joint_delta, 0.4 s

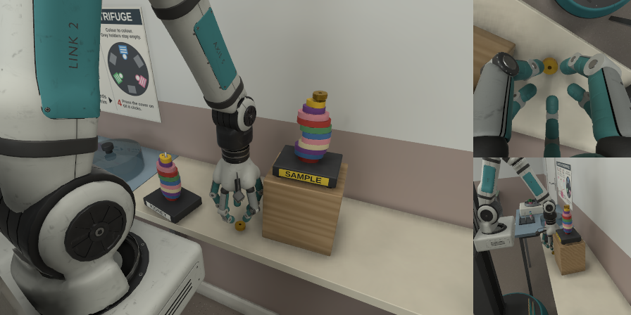R joints 9 10 140 0 29 -74, 391 -50 59, 0 0 -100, 42 91 0, 43, tips 0 -30 147, 28 -9 147, 17 24 146, -17 24 146, -29 -9 146. Torso joints 637. Camera -78 -296 523, 76 40 -51, 45 -89 -3

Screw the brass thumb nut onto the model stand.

R500530500500469500501t500500500i500500500m500500500r500500500l499500500
